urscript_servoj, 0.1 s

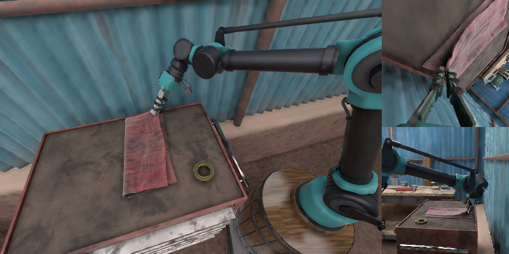R joints -51 27 108 38 78 -1, 548 623 60, -34 53 -78, -63 49 61, 5. Camera 62 498 537, 63 -3 -78, -5 -100 0
servoj([-0.8927, 0.4636, 1.8764, 0.6564, 1.3690, -0.0179])
rq_move(243)

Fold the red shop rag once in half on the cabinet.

servoj([-0.8909, 0.4695, 1.8951, 0.6062, 1.3495, -0.0899])
rq_move(239)
